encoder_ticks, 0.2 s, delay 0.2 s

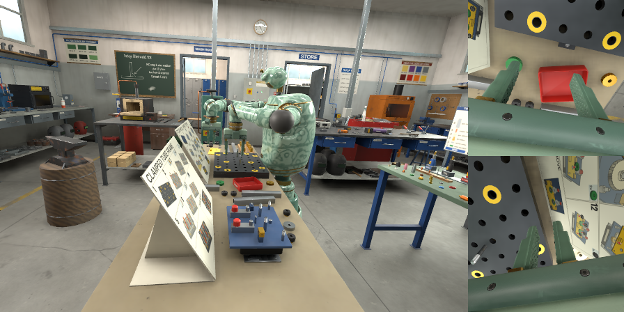R joints 101 4 -91 80 -122 108 132, 484 40 985, 0 1 -100, 100 -1 0, 20. L joints 98 71 -86 134 130 -114 11, 359 285 987, 0 1 -100, -100 1 0, 69. Torso joints 302. Base. Camera 448 1329 1264, -8 -96 -27, -100 7 5
3201,2095,1011,2962,665,3278,3553,20,3157,2853,1075,3575,3522,746,2173,69,302,0,0,2048

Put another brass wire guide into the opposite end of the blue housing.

3201,2092,1011,2959,665,3278,3552,20,3156,2855,1075,3574,3521,747,2168,69,302,11,-94,2047
